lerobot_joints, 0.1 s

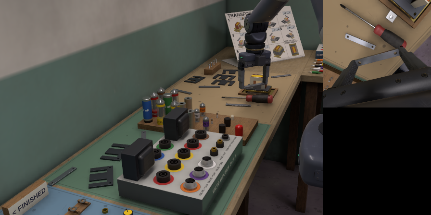R joints 46 45 84 1 51 -6, 399 -341 891, 1 1 -100, -64 -77 -1, 95. Torso joints 516. Base. Camera 91 951 1329, 45 -82 -37, -89 -46 -7
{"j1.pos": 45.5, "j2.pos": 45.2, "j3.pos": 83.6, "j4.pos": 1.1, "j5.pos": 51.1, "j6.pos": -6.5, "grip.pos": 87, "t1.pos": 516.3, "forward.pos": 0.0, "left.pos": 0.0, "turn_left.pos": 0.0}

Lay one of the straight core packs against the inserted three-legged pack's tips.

{"j1.pos": 48.4, "j2.pos": 48.2, "j3.pos": 76.3, "j4.pos": 0.7, "j5.pos": 55.1, "j6.pos": -35.0, "grip.pos": 78, "t1.pos": 516.3, "forward.pos": -0.1, "left.pos": 0.0, "turn_left.pos": 0.0}
